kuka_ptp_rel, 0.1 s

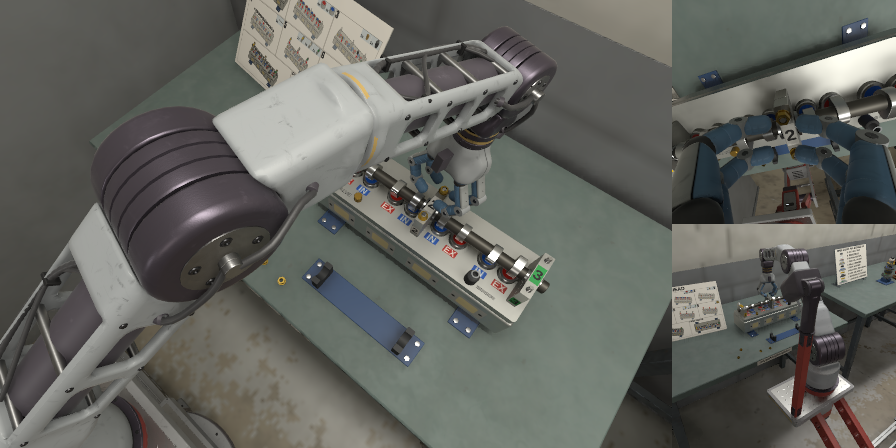R joints 14 49 60 0 79 91, 913 -166 1065, -13 3 -99, -26 -97 0, 23, tips 19 -20 131, 18 20 131, -18 19 130, -18 -19 130. Torso joints 470. Base. Camera 558 -249 1639, 32 28 -91, 65 -76 -1

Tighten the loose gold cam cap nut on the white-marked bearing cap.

PTP_REL {A1 -0.23, A2 -0.15, A3 0.22, A4 -1.58, A5 -0.63, A6 -11.88}
GRIP(23.7)
